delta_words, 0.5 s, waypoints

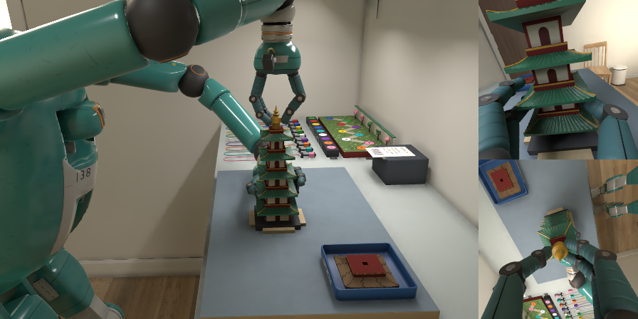R 71 209 781, 1 100 0, -97 1 26, 14, tips 0 -16 145, 12 17 147, -12 15 146. L 67 379 786, 1 4 -100, -98 22 -1, 56, tips 0 29 146, 12 -58 147, -12 -29 148. Base. Camera 464, -1 36 93, 100 3 0

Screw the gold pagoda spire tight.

R left 1 near 2 tipaway 1 cw 62 close 14t500524488i500478491m500483493 L right 0 tipaway 0 close 15t500486497i500499500m500522494 B500500500
